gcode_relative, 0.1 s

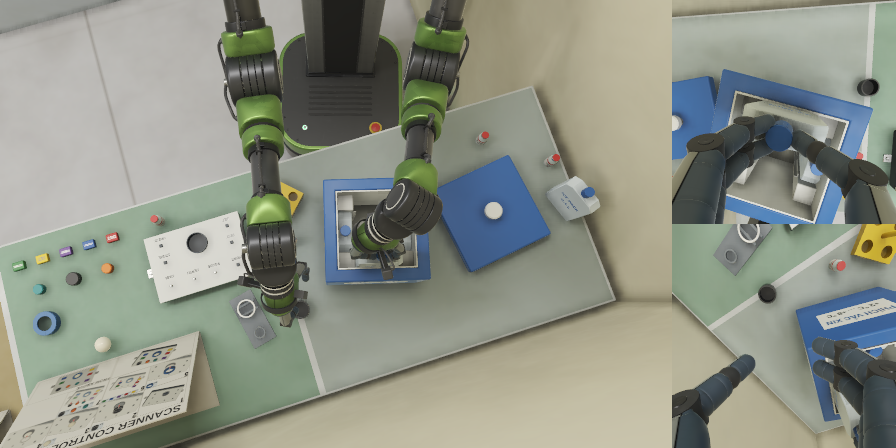R 786 -98 292, 2 17 -98, -99 15 0, 52, tips 0 -35 145, 12 34 146, -12 34 146. L 704 72 291, 20 15 -97, 20 -97 -11, 13, tips 0 14 143, 12 -17 148, -12 -15 146. Base. Camera 800 -25 1350, -15 1 -99, -1 100 1

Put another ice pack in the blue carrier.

T1 G91 G1 X0.0 Y0.0 Z0.0 A0.0 B0.0 C0.0 S52.5
T2 G91 G1 X0.0 Y-0.1 Z-12.9 A0.0 B0.3 C0.0 S0.0
